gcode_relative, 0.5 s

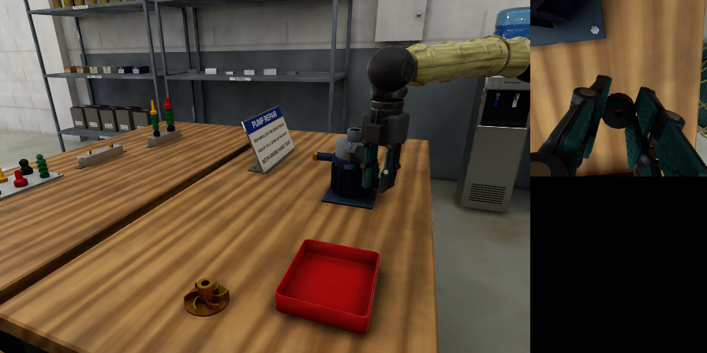R 611 -248 107, 1 -1 -100, -96 30 -1, 26. Camera 491 471 390, 46 -81 -36, -88 -48 -3

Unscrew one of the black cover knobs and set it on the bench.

G91 G1 X-9.7 Y7.4 Z-70.6 A0.4 B-0.2 C-38.6 S20.4
